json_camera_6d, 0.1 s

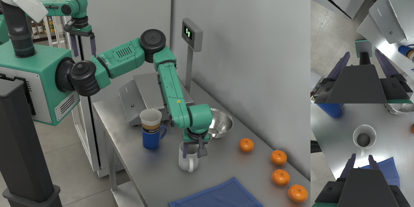R 132 185 1042, -1 65 76, 100 -2 3, 40. L -313 -215 1285, 0 82 58, 95 19 -26, 80. Camera 878, 0 -82 -58
{"right": {"position": [0.132, 0.185, 1.042], "rotation": [-0.034, -0.762, 0.646, 0.999, -0.020, 0.029], "gripper": 0.040}, "left": {"position": [-0.313, -0.215, 1.285], "rotation": [0.324, -0.546, 0.773, 0.946, 0.188, -0.263], "gripper": 0.080}}

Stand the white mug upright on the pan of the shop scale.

{"right": {"position": [0.135, 0.189, 1.042], "rotation": [-0.033, -0.750, 0.660, 0.999, -0.018, 0.030], "gripper": 0.040}, "left": {"position": [-0.313, -0.216, 1.286], "rotation": [0.323, -0.547, 0.772, 0.946, 0.187, -0.264], "gripper": 0.080}}
